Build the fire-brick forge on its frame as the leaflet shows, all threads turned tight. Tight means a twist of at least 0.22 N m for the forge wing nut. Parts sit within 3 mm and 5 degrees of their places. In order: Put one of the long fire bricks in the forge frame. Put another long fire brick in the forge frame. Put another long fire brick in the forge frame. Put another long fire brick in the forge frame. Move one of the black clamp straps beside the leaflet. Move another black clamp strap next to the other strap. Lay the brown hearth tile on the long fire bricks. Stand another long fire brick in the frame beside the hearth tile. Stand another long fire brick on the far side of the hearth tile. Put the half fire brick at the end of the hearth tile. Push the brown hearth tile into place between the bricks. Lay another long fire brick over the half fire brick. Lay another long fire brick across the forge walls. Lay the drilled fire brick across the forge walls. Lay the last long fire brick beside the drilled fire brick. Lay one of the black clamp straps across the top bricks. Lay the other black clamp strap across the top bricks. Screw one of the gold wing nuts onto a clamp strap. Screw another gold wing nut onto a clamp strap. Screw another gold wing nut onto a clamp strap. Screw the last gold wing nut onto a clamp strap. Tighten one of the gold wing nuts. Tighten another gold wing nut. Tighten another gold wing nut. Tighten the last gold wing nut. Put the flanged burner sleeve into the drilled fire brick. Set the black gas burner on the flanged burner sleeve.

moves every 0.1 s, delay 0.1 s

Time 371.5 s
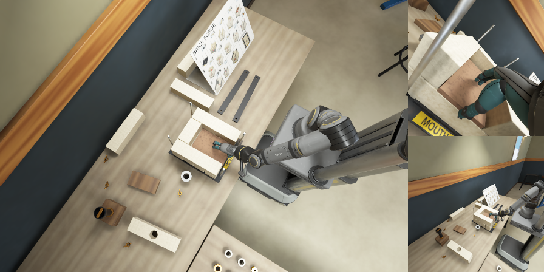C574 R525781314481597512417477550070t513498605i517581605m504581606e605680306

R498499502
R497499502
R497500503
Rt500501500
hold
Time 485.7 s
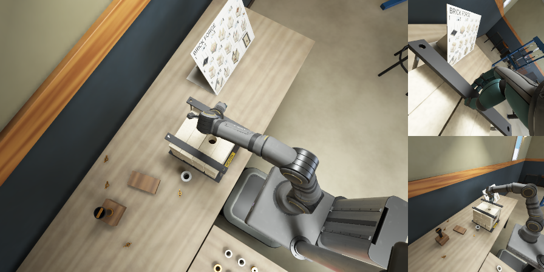C574 R519744343501600500553500585024t513520605i518556606m503557605e572678280

hold
hold
R500499500
R500500500500500501500
hold
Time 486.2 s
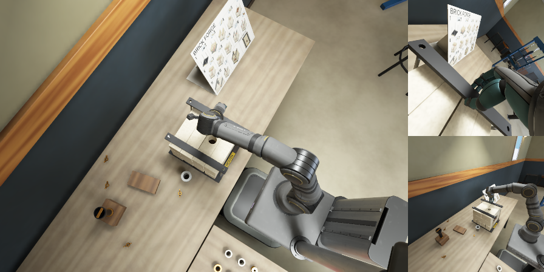C574 R519744343500600500553500585024t513520605i518556606m503557605e573678280

R501500500
hold
R501499500
R500499501
R500499500
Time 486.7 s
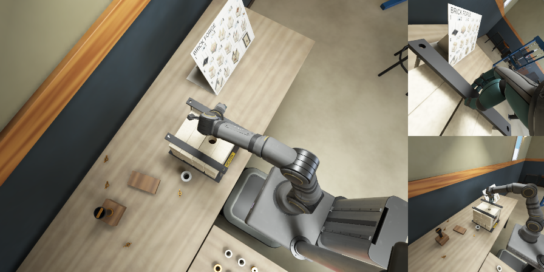C574 R519745343500600500553500585024t513520605i518556606m503557605e573678280

hold
R500499499
R501499499
hold
R501499500
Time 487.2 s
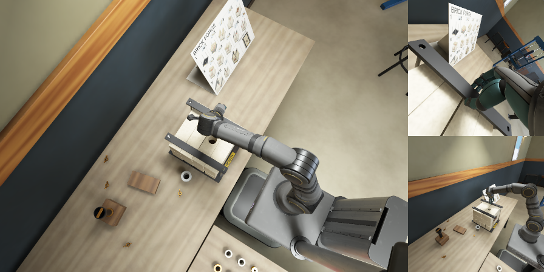C574 R519745343500600500553500585024t513520605i518556606m503557605e573678280

R501499501
hold
hold
hold
hold
R500502500
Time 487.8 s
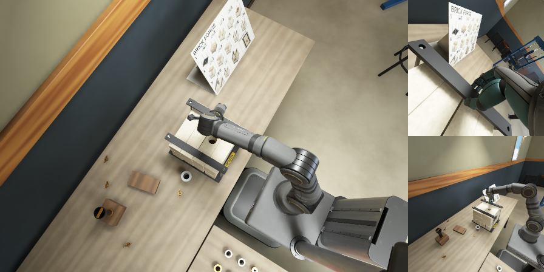C574 R519746343500600500553500585024t513520605i518556606m503557605e573678280

R500506500
R500510500
R500511500
R501509500t502524492m500493498
R501505500
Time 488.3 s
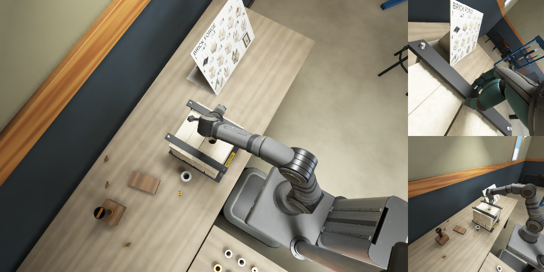C574 R519750343500600500553500585024t513520605i518556606m503557605e572678281

R501502501
hold
hold
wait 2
R500499500t501512497i500491498m500496499
Rt500499500i500499500m500499500
